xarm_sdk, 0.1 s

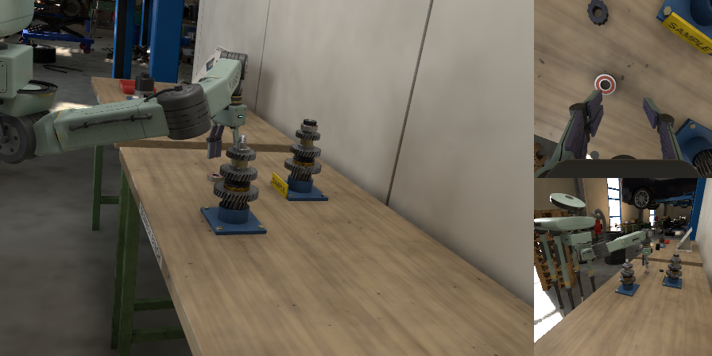R 695 209 84, 2 2 -100, 60 -80 0, 65. Base. Camera 458 -1205 496, 24 92 -30, 97 -21 14
arm.set_servo_cartesian([695.2, 208.7, 83.8, -179.9, -1.4, 37.0])
arm.set_gripper_position(460)
base.move(0.0, 0.0, 0.0)

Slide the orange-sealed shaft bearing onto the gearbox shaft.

arm.set_servo_cartesian([686.1, 241.9, 64.8, -179.9, -0.4, 39.5])
base.move(-0.1, 0.0, 0.0)
